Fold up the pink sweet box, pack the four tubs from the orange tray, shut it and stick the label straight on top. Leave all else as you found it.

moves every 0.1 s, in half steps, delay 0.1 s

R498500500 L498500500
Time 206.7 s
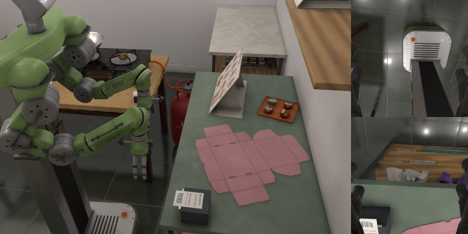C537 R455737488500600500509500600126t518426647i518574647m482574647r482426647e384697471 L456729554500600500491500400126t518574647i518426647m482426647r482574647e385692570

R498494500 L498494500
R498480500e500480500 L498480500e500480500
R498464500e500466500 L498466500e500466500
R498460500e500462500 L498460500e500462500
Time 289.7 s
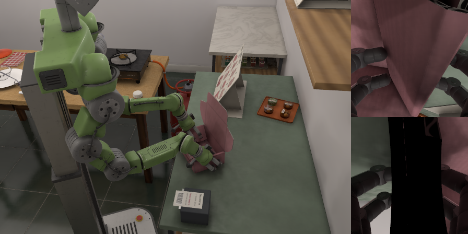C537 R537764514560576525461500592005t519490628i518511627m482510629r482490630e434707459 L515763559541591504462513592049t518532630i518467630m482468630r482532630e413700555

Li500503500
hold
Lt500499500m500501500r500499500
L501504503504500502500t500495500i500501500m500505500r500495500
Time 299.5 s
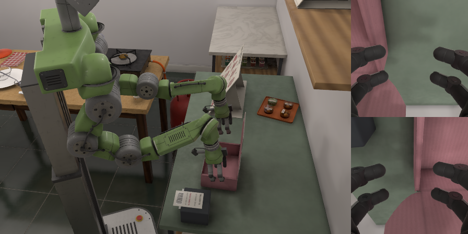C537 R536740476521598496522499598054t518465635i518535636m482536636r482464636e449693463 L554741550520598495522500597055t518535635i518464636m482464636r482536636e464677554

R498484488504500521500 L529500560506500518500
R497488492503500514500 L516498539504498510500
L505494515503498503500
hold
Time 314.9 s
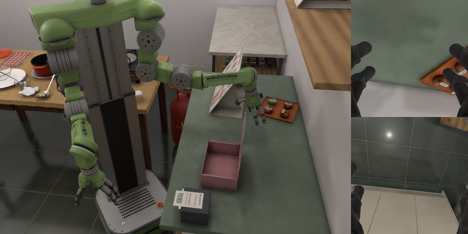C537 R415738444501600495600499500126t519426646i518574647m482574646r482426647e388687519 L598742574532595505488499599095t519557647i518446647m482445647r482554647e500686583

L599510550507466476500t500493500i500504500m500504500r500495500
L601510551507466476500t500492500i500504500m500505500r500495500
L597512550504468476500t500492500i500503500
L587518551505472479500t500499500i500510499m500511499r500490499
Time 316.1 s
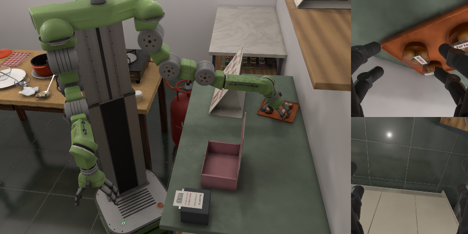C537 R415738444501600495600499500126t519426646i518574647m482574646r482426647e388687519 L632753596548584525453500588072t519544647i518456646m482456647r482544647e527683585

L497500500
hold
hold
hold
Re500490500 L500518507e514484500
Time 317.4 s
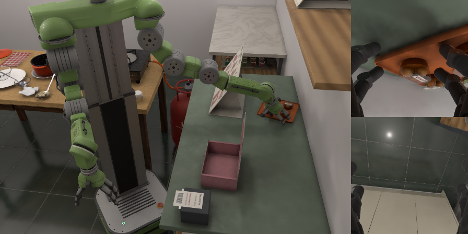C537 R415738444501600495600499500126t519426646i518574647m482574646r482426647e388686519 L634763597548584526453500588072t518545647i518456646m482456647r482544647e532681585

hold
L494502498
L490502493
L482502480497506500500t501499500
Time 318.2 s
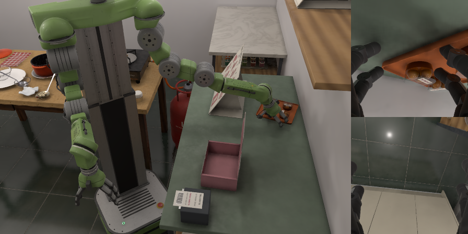C537 R415738444501600495600499500126t519426646i518574647m482574646r482426647e388686519 L629763591549585522460499592073t518545647i518456646m482456647r482544647e526685584

L458502449497520505500
L456502447497522505500t500497500
L453502445497522505500
L453502445497522505500
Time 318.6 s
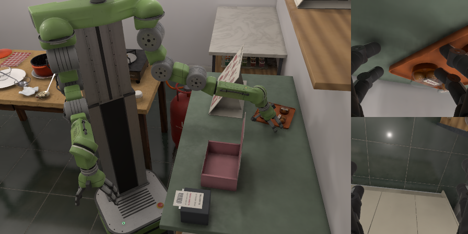C537 R415738444501600495600499500126t519426646i518574647m482574646r482426647e388686519 L621763580549586513475499597073t518545647i518456646m482456647r482544647e516688582

L453502445498522506500
L455502446499522504500t501497499
Re501498498 L456502447498522503500e465516495
L458502451497520505500t501497500
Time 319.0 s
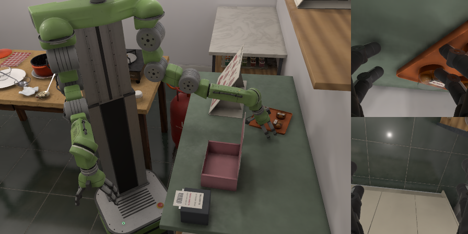C537 R415738444501600495600499500126t519426646i518574647m482574646r482426647e388686519 L611763568547588505491499600072t518544647i518456646m482456647r482544647e508691580

L460502455498518506500
L464502460499518504500t500496500
L470500467498514503500t500496500
L481490482498508503500t500496500
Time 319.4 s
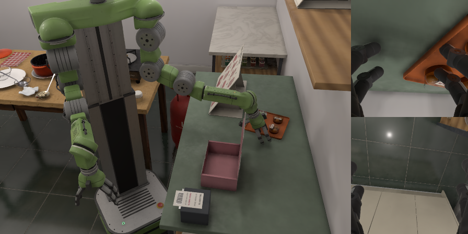C537 R415738444501600495600499500126t519426646i518574647m482574646r482426647e388686519 L603763558545589499505499600072t519544646i518456646m482456647r482544647e502693579

L494476498
L503450509t500500501
L504432512498500499500t500502500
L501450508t500503500
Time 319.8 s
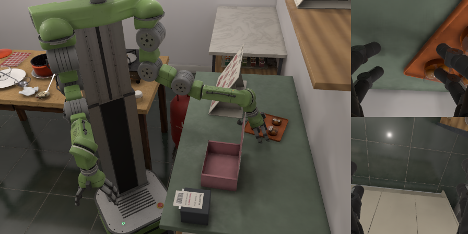C537 R415738444501600495600499500126t519426646i518574647m482574646r482426647e388686519 L602758557544590496509500600069t519541647i518456646m482456647r482544647e500691579

hold
hold
hold
hold
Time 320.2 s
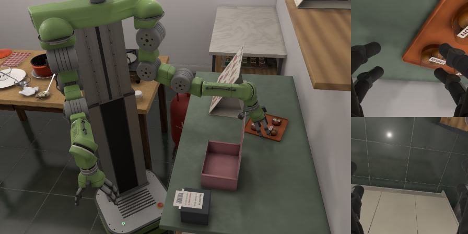C537 R415738444501600495600499500126t519426646i518574647m482574646r482426647e388686519 L602752558544590496509500600072t519544647i518456646m482456647r482544647e500690580

L488494535499480502500
L476490569500458503500
L472490583499450504500
L473494581499452504500
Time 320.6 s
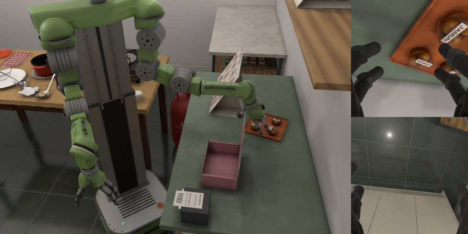C537 R415738444501600495600499500126t519426646i518574647m482574646r482426647e388686519 L600751565543590503494500600072t519544647i518456646m482456647r482544647e498689581

L479510566500460503500
L485524546502472501500
L490520525502484501500
L497506508
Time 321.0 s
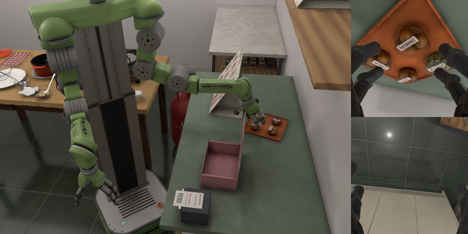C537 R415738444501600495600499500126t519426646i518574647m482574646r482426647e388686519 L595753579538591514465500594072t519544647i518456646m482456647r482544647e495690583

hold
L497498500
hold
hold
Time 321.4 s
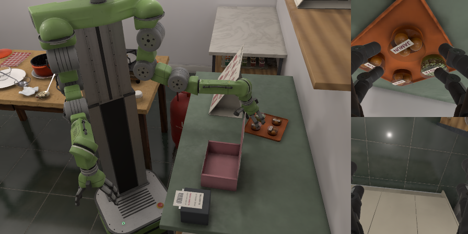C537 R415738444501600495600499500126t519426646i518574647m482574646r482426647e388686519 L595754580538591515463500593072t519544647i518456646m482456647r482544647e496690583

L500498497
L500498490500502500500 B500500503
L498498482500504500500 B500500507
L497500473500504500500 B499500511
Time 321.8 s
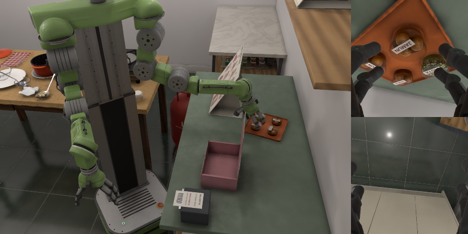C537 R415738444501600495600499500126t519426646i518574647m482574646r482426647e388686519 L595754580538591515463500593072t519544647i518456646m482456647r482544647e496690583

L497500466500506500500 B499500513
L498498459498506499500 B499500516
L499498454498508499500 B499500518
L499498449499508502500 B498500520
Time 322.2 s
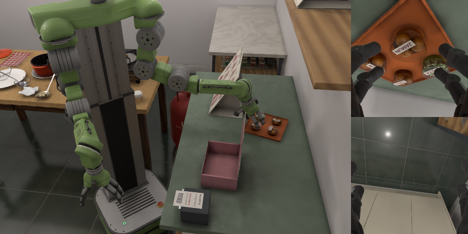C537 R421738444501600495600499504126t519426646i518574647m482574646r482426647e390686518 L595754580538591515463500593072t519544647i518456646m482456647r482544647e496690585

L498498445499508502500 B498500521
L497498443500510500500 B499500522
L498498443500510500500 B499499522
L499498446498508499500 B499499521
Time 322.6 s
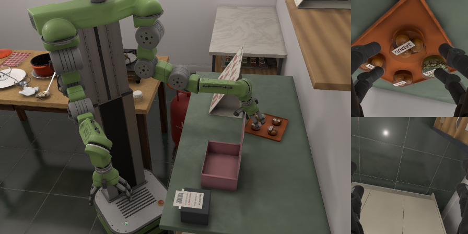C537 R429738446501600495599499510126t519426646i518574647m482574646r482426647e394686518 L595754580538591515463500593072t519544647i518456646m482456647r482544647e497689587

L497498449499508499500 B499500520
L497496453500508500500 B499500519
L499498460500506500500 B499500517
L498498467500506500500 B499500513
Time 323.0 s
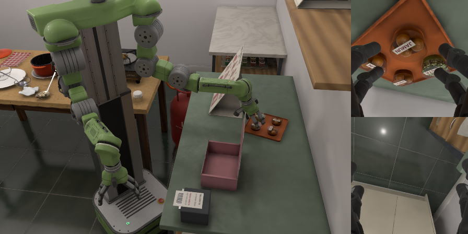C537 R437738447502600495599499516126t519426646i518574647m482574646r482426647e398686517 L595754580538591515463500593072t519544647i518456646m482456647r482544647e497689589

L499498473 B499500510
L499498482 B499500507
L497498491499502499500 B500500504
hold
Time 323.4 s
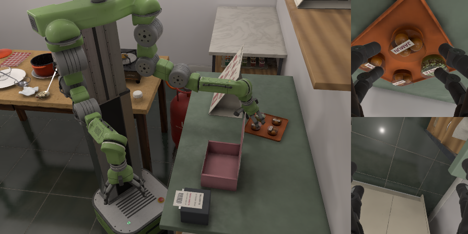C537 R441738448502600495598499519126t519426646i518574647m482574646r482426647e399686517 L595754580538591516462499593072t519544647i518456646m482456647r482544647e497688591

hold
L500502500t500499500i500501500m500501500r500499500
L506516500t500494500i500506500m500506500r500494500
L510530499t500488500i500512500m500512500r500488500
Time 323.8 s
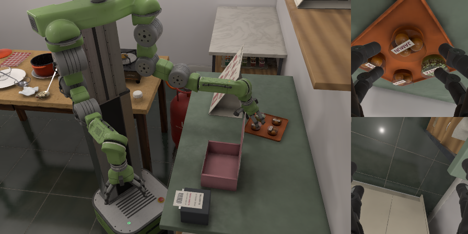C537 R441738448502600495598499520126t519426646i518574647m482574646r482426647e400686517 L595755580538591515463500593072t519544647i518456646m482456647r482544647e497689591

L507538499t500488500i500512500m500512500r500488500
L500538500500500500500t500488500i500512500m500512500r500488500
L499522501t500488500i500512500m500512500r500488500
L499506501t500499500i500502500m500502500r500498500
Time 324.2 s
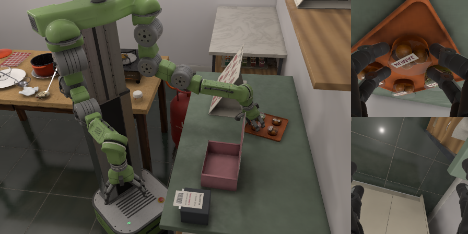C537 R441738448502600495598499520126t519426646i518574647m482574646r482426647e400686517 L597763580538591515463500593046t519530647i518468647m482468647r482531647e500690590

Lt500497498i500506498m500507498r500493498
Lt500492497i500513496m500514496r500487496
Lt500489497i500516496m500517495r500484495
L497496500
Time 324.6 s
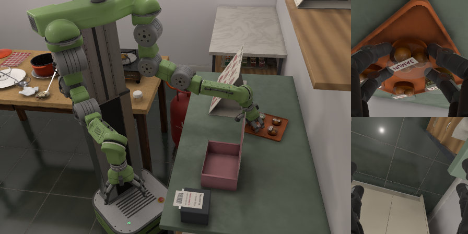C537 R441738448502600495598499520126t519426646i518574647m482574646r482426647e400686517 L597763580538591515463500593041t519528646i518471646m482471647r482529647e500691590

L497466500m500515496
L493434498
L469414485
L441412473500502503500
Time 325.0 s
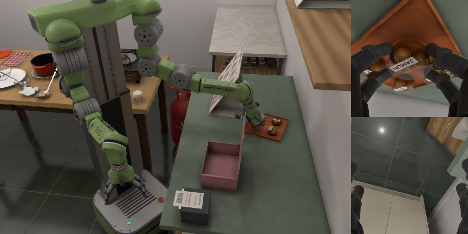C537 R442738448502600495598499520126t519426646i518574647m482574646r482426647e400686517 L597757579538591515463500593040t519527646i518472646m482471646r482528646e499689590

L429434466498514513500
L430462464497528523500
L434482466495536527500
L434488466495540530500
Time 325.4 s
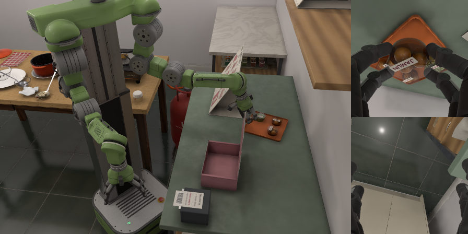C537 R441738448502600495598499520126t519426646i518574647m482574646r482426647e400686517 L583743572532594510473499596040t519527646i518472646m482471646r482528646e490685591

Re501498499 L435490463495540530500e497496497
Re500496500 L436490453495536527500e500508492
Re500496500 L443492422497528511500e493512484
L451494390497518497500
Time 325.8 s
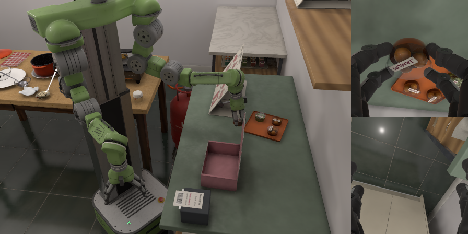C537 R442738448502600495598499520126t519426646i518574647m482574646r482426647e400686517 L569742563514599500501500600040t519527646i518472646m482471646r482528646e487684591

L452496377497512491500
L455494374497510489500
L455494374497510489500
L455496377497512489500
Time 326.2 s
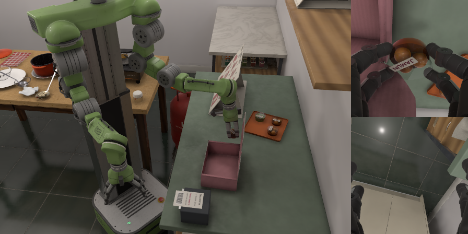C537 R441738448502600495598499520126t519426646i518574647m482574646r482426647e400685517 L559741538520598498512500599040t519527646i518472646m482471646r482528646e484686585

L455494377496512487500
L458498380496512487500
L473512390496508490500
L491528406496504490500
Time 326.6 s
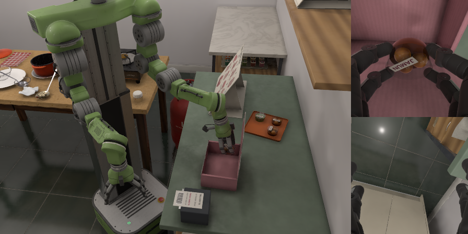C537 R441738448502600495598499520126t519426646i518574647m482574646r482426647e400685517 L550740511528596495521499598040t519527646i518472646m482471646r482528646e484685574

L500548436495502489500
L504564463495502489500
L502570487495502489500
L500564500496500490500
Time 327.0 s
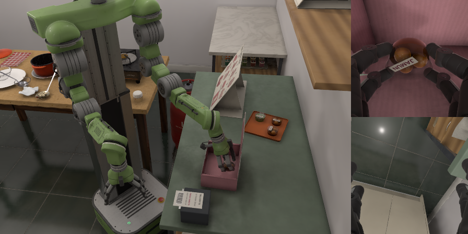C537 R441738448502600495598499520126t519426646i518574647m482574646r482426647e400685517 L549750495535593493522499597040t519527646i518472646m482471646r482528646e485687565

L498554504497500494500
L500538503
L501520504
L501506504
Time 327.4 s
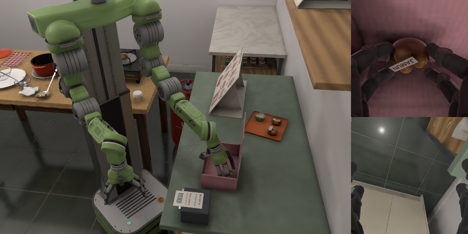C537 R441738448502600495598499520126t519426646i518574647m482574646r482426647e400685517 L549762495539592492523499597040t519527646i518472646m482471646r482528646e484692565

L500500503499500499500
hold
hold
hold
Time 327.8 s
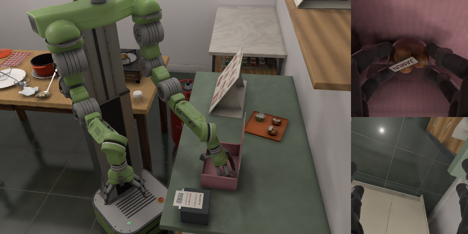C537 R441738448502600495598499520126t519426646i518574647m482574646r482426647e400685517 L549763495540591491523500597040t519527646i518472646m482471646r482528646e484692565

hold
L500498503
L501496504
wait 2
L499500501
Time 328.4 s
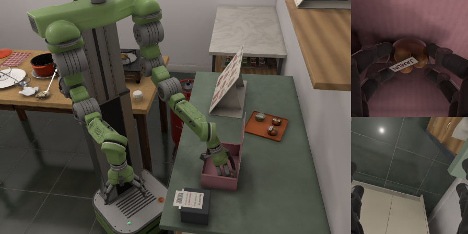C537 R441738448502600495598499520126t519426646i518574647m482574646r482426647e400685517 L550763495540591491523500597040t519527646i518472646m482471646r482528646e484692565

hold
Lt500495499i500507499m500508499r500493499
L499500501t499500500i500501500m500501500r500499500
Lt500501500i500499500m500499500r500501500
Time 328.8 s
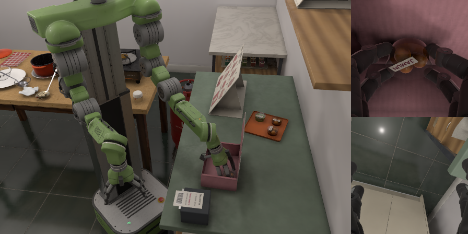C537 R441738448502600495598499520126t519426646i518574647m482574646r482426647e400685517 L550763495540591491523500597041t519528646i518471646m482471646r482529646e484692565

Lt500502500i500498500m500499500r500501500
L500478503t500502500i500498500m500498500r500502500
L500444503t500502500i500497500m500498500r500502500
L500414511501500504500t500509500i500492500m500492500r500508500
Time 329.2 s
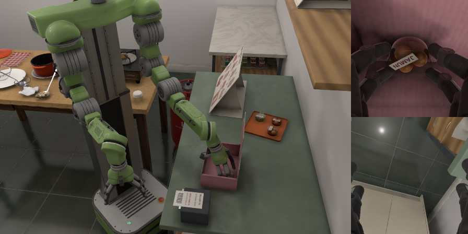C537 R441738448502600495598499520126t519426646i518574647m482574646r482426647e400685517 L550760495540591491523500597046t519530646i518469646m482469647r482531647e484692566

L499402531504500513500t500513500i500487500m500487500r500512500
L507420562502496517500i500489500m500489500r500511500
L523462600502492517500
L533490623504490516500
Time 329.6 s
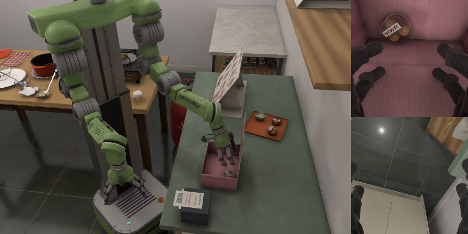C537 R441738448502600495598499520126t519426646i518574647m482574646r482426647e400685517 L551743504532594492521501598069t519543646i518457647m482457647r482542647e484686570

L536498628504488516500
L538496627502488514500
L536496628504488513500
L535498627505488514500
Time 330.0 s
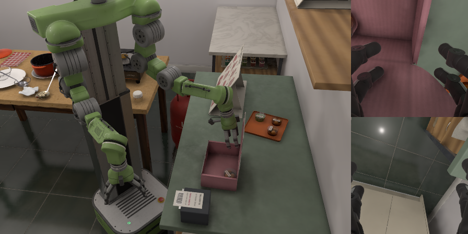C537 R441738448502600495598499520126t519426646i518574647m482574646r482426647e400685517 L559742531523597495513502599071t519544646i518456646m482456647r482543647e484686582

L535498627505488514500
L538498624503486511500
L541500619504482507500
L548500600506474497500
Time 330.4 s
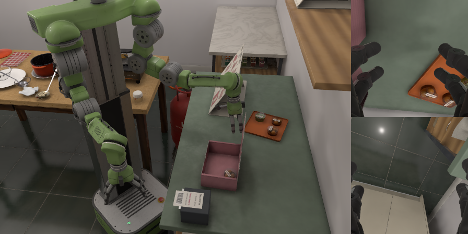C537 R441738448502600495598499520126t519426646i518574647m482574646r482426647e400685517 L567741558514599498503501600072t519544646i518456646m482456647r482544647e487685589

L557502578506466483500
L563504564506460475500
L565504560508458473500
L566506558508460473500
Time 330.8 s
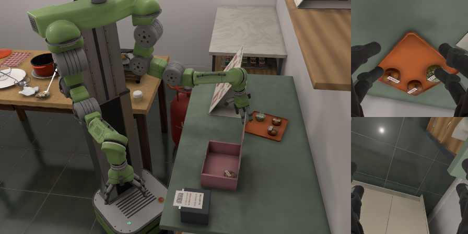C537 R441738448502600495598499520126t519426646i518574647m482574646r482426647e400685517 L580742575524597507477499597072t519544646i518456646m482456647r482544647e490686592

L568510560508462473500
L570520563505472479500
L575532567
L570540563
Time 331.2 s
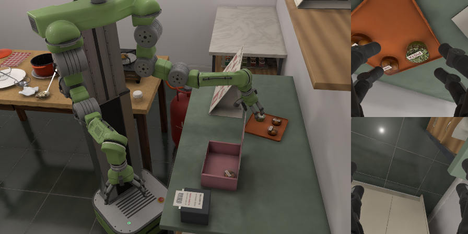C537 R441738448502600495598499520126t519426646i518574647m482574646r482426647e400685517 L596746589535592518455500589072t519544646i518456646m482456647r482544647e496688593

L562544554
L540536536
L515516516
hold
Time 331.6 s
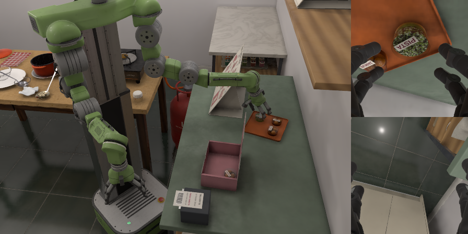C537 R442738449502600495598499520126t519426646i518574647m482574646r482426647e400685517 L607754599535592518455500589072t519544646i518456646m482456647r482544647e508688595

L496496498
hold
hold
hold
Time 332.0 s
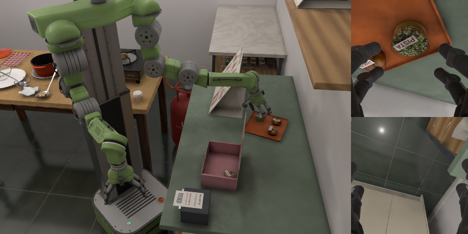C537 R441738448502600495598499520126t519426646i518574647m482574646r482426647e400685517 L607754599536591518455500589072t519544646i518456646m482456647r482544647e508688596

hold
L497500500
hold
hold
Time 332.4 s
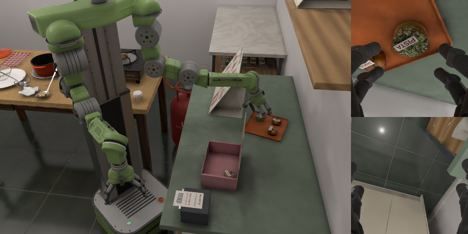C537 R442738448502600495598499520126t519426646i518574647m482574646r482426647e400685517 L607755599536592518455500589072t519544646i518456646m482456647r482544647e508688596

hold
L497514500t500494500i500506500m500506500r500494500
L499532501t500489500i500511500m500511500r500489500
L500540500t500488500i500512500m500512500r500488500
L500538500t500488500i500512500m500512500r500488500
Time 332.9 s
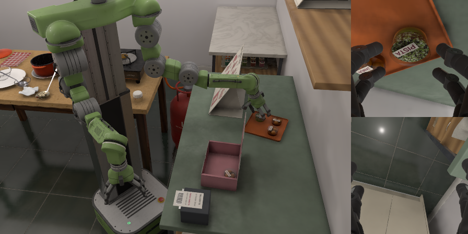C537 R441738448502600495598499520126t519426646i518574647m482574646r482426647e400685517 L607758599536592518455500589062t519538647i518461646m482461647r482539647e509689596

L497524500t500488500i500512500m500512500r500488500
Lt500493500i500508500m500508500r500492500
Lt500497499i500506499m500506499r500495499
Lt500493497i500512496m500513496r500489496
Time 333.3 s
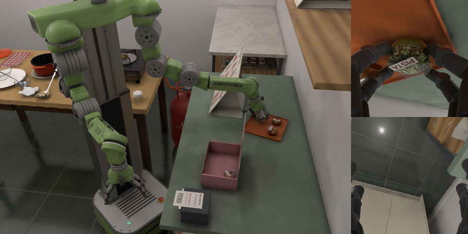C537 R441738448502600495598499520126t519426646i518574647m482574646r482426647e400685517 L608763599536591518455500589042t519528647i518470647m482470647r482529647e510690595

Lt500490496i500517495m500518494r500484495
L496496501i500516496m500516495
L496468501i500514496
L494434497
